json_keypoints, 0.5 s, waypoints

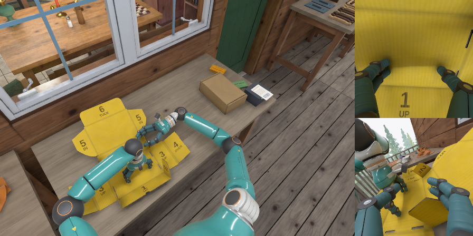R 598 -132 111, -1 99 -12, 95 -3 -32, 58, tips 0 -37 145, 12 35 146, -12 41 146. L 509 -45 18, 0 1 -100, -7 -100 -1, 98, tips 0 58 145, 12 -57 146, -12 -58 146. Base. Camera 74 113 1006, 47 -40 -79, -61 -79 4
{"right": {"points": [599.3, -251.0, 126.2, 561.3, -130.7, 123.7, 635.0, -133.1, 98.8], "thumb": [0.0, -36.8, 145.4], "index": [11.5, 35.2, 146.2], "middle": [-11.5, 40.9, 146.2]}, "left": {"points": [508.3, -45.6, 137.9, 504.3, -103.6, 17.5, 512.7, 14.0, 18.3], "thumb": [0.0, 57.7, 144.8], "index": [11.5, -56.8, 145.8], "middle": [-11.5, -57.6, 145.9]}, "base": [0.0, 0.0, 0.000]}

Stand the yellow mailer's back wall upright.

{"right": {"points": [539.3, -249.0, 117.6, 505.2, -128.6, 119.3, 573.7, -130.0, 99.2], "thumb": [0.0, -36.9, 144.8], "index": [11.5, 35.8, 146.7], "middle": [-11.5, 27.9, 146.4]}, "left": {"points": [509.2, -45.3, 126.2, 506.6, -93.4, 5.0, 512.7, 8.8, 7.6], "thumb": [0.0, 53.6, 146.8], "index": [11.5, -57.8, 146.8], "middle": [-11.5, -52.6, 147.9]}, "base": [0.1, 0.0, 0.000]}
